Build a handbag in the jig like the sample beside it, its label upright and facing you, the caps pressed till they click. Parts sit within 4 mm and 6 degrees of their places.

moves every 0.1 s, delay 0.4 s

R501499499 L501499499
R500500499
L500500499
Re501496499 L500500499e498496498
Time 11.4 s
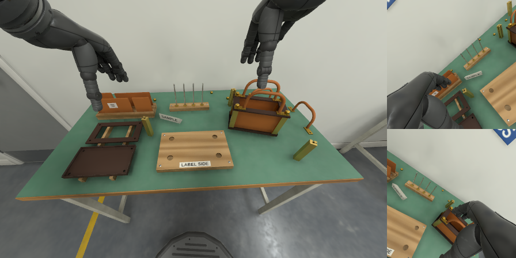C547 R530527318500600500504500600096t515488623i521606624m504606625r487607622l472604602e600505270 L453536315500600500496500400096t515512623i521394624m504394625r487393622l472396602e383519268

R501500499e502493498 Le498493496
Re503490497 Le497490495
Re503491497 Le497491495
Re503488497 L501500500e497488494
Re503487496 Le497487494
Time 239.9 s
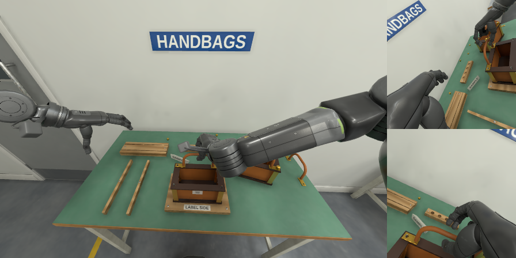C538 R505593337474593525507476597028t515525624i524568625m506568625r490540566l478539559e589523296 L427576334513598511428517433096t516525615i521380615m504380617r487379613l472384593e364550248

R557501508497521497500e521500486
R559502509497522497500e521501486
R558503508497522497500e520502486
R558502508497521497500e519503486
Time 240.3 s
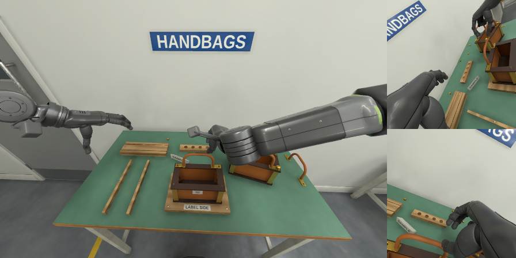C538 R517588338479594527521478595028t515525624i524568625m506568625r490540566l478539559e594519291 L427576334513598512428518433096t516525615i521380615m504380617r487379613l472384593e364550249

R558501509497521497500e518503486
R558501509497521497500e517503487
R558503509497521497500
R558502509498521497500e519515490
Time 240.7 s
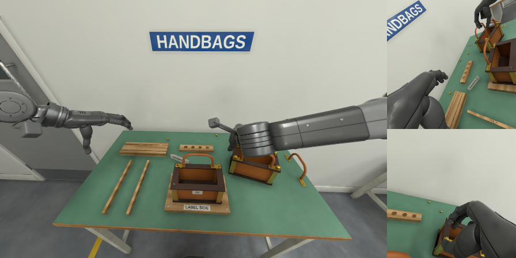C538 R542589342492596527549481585028t515525624i524568625m506568625r490540566l478539559e604519284 L427576334513598511428517433096t516525615i521380615m504380617r487379613l472384593e364550248

R559502509498521497500
R559502509497521497500
R558502509497521497500
R559502509497522497500
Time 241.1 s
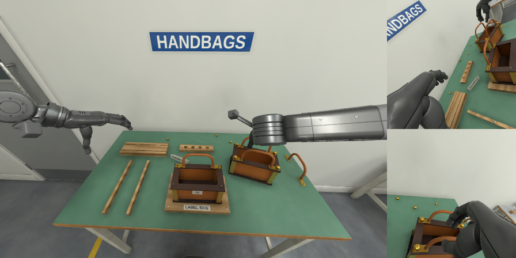C538 R564590346502597524570481569028t515525624i524568625m506568625r490540566l478539559e611522280 L427576334513598512428518433096t516525615i521380615m504380617r487379613l472384593e364550248

R558502509497521496500
R559502510497521496500e507514499
R558502509497521497500e504513502
R558502509498521497500e501510504
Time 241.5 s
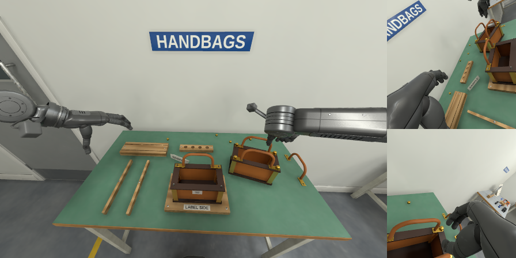C538 R586591349511598518586481548028t515525624i524568625m506568625r490540566l478539559e616527277 L427576334513598512428517433096t516525615i521380615m504380617r487379613l472384593e364550248

R559502509498521497500e497506507
R558503509498521496500e494506510
R553506509498521497500
R548511508498520497500
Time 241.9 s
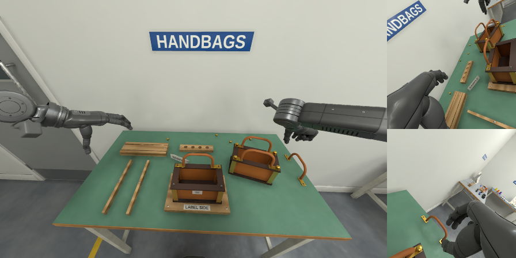C538 R609592353519598510595479523028t515525624i524568625m506568625r490540566l478539559e617532277 L427576334513598512428517433096t516525615i521380615m504380617r487379613l472384593e364550248

R539526507498515498500
R529540505499508498500
R516551502500503499500e498532510 Le500500500
R506553500
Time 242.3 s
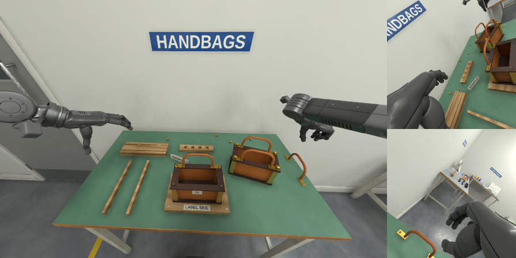C538 R630594356524597501597476498028t515525624i524568625m506568625r490540566l478539559e614535282 L427576334513598512428517433096t516525615i521380615m504380617r487379613l472384593e364550248

R501545499
R499532499
R500516499
R500506499
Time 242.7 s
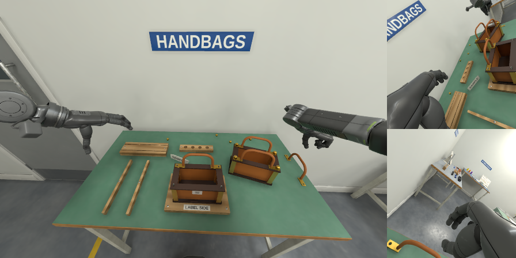C538 R637609357525597497596475490028t515525624i524568625m506568625r490540566l478539559e613543286 L426576334513598511428517433096t516525615i521380615m504380617r487379613l472384593e364550248

hold
hold
hold
hold
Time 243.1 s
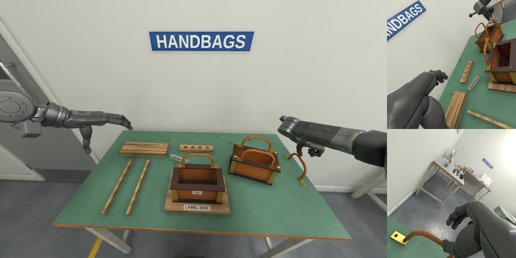C538 R637621357525597498596474490028t515525624i524568625m506568625r490540566l478539559e612551288 L427576334513598511428517433096t516525615i521380615m504380617r487379613l472384593e364550248

R499498498
hold
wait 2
R500510500
R499520500
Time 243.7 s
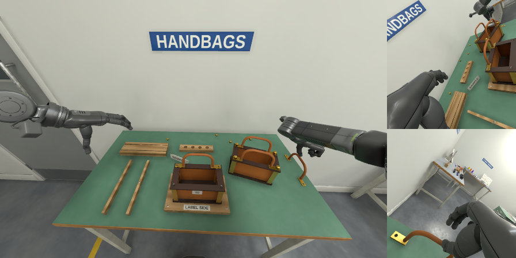C538 R637620357525597498596474490028t515525624i524568625m506568625r490540566l478539559e612551287 L427576334513598511428517433096t516525615i521380615m504380617r487379613l472384593e364550248

R499527500499501499500
R499523500
R499515499
hold
hold
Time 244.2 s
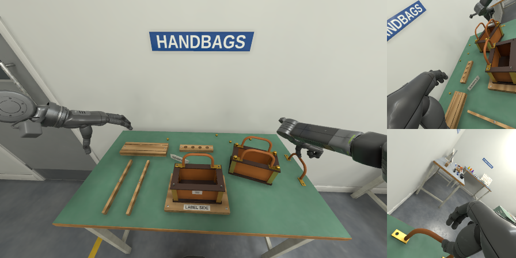C538 R637625357525597498596474490028t515525624i524568625m506568625r490540566l478539559e611554289 L427576334513598511428517433096t516525615i521380615m504380617r487379613l472384593e364550248

Rt500503500i500498500m500498500
Rt500505500i500496500m500496500
Rt500505500m500496500
Rt500505500i500496500m500496500
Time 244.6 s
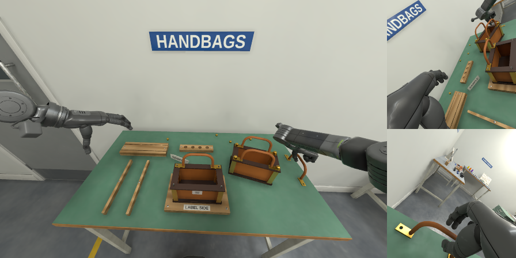C538 R637631357526596497596474490028t515525624i524568625m506568625r490540566l478539559e609557290 L427576333513598511428517433096t516525615i521380615m504380617r487379613l472384593e364550248

Rt500504500i500496500m500496500
Rt500504500i500496500m500496500
Rt500504500i500496500m500496500
Rt500505500i500496500m500496500
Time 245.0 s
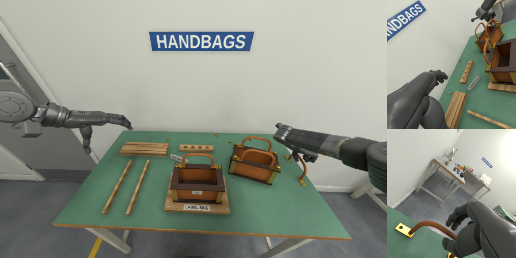C538 R637631357526596497596474490020t515530624i524564625m506564625r490540566l478539559e610557290 L427576334513598511428517433096t516525615i521380615m504380617r487379613l472384593e364550248

Rt500505500i500496500m500495500
Rt500501499i499500500m500499500
Rt500506498i499498499m500498499r500500499
Rt501510496i499496498m500497497r500500497l501501498
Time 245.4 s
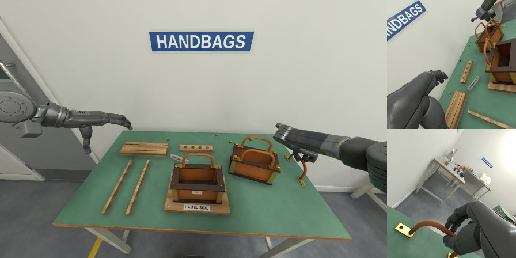C538 R637630357526596497596474490010t515535625i524559625m506559625r490540566l478539559e610557290 L427576334513598511428517433096t516525615i521380615m504380617r487379613l472384593e364550248

Rt501512496i499495498m500495497
Rr500500497l501500497
Rm499495498r500500497l500500498
Rr500500497l500500498
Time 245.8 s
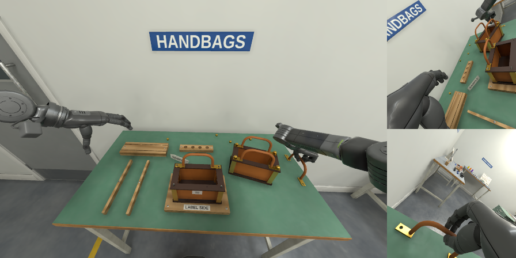C538 R637630357526596497596474490008t515536624i523558625m506558625r490540565l479539559e610557290 L427576334513598511428517433096t516525615i521380615m504380617r487379613l472384593e364550248

R500499500r500500497l500500498
hold
Rr500501497l500501498
R500492499
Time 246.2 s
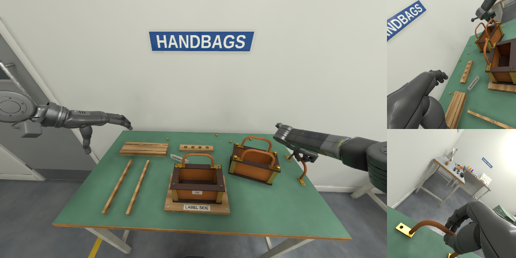C538 R637631357526596497596474490007t515537624i523558625m506558625r490540561l479539556e610557290 L427576334513598511428517433096t516525615i521380615m504380617r487379613l472384593e364550248

R500480499l500501498
R501463499
R501449499r499501499l500501498
R500438499e508469489
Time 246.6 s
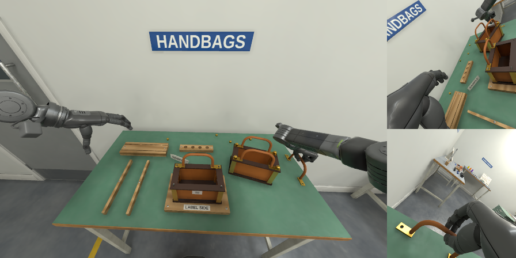C538 R637630357526596497596474490007t515537624i523558625m506558625r490541558l479540553e609557290 L427576334513598511428517433096t516525615i521380615m504380617r487379613l472384593e364550248

R500435499e505468490
R500435498t500510497r500502499e504471490 L500499499
R500434499e501472492
R496438497500499500500e500473493
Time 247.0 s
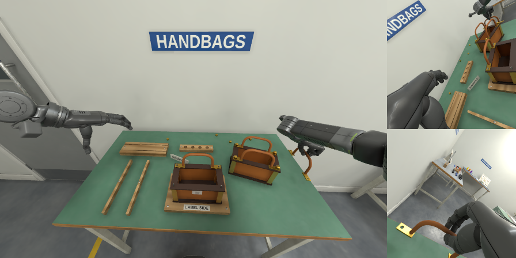C538 R637613357526596497596474490007t515537624i523558625m506558625r490541557l478541551e612548287 L426576334513598511428517433096t516525615i521380615m504380617r487379613l472384593e364550248

R488440495500498500500
R475452491500493500500
R462466486500487500500
R451481482500481500500
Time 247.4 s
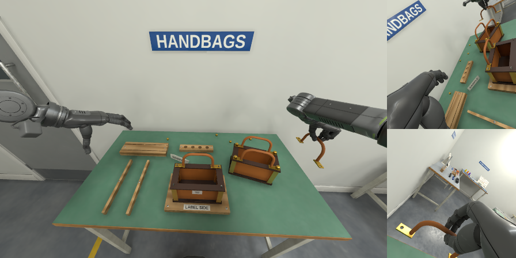C538 R637592357526596497596474490007t515536624i523558625m506558625r490543556l478542551e613540284 L427576334513598511428517433096t516525615i521380615m504380617r487379613l472384593e364550248

R444489480500479500500e509489483
R440493479500478501500e506490487
R439495479499478501500e502491492
R439495479499478501500e500492495
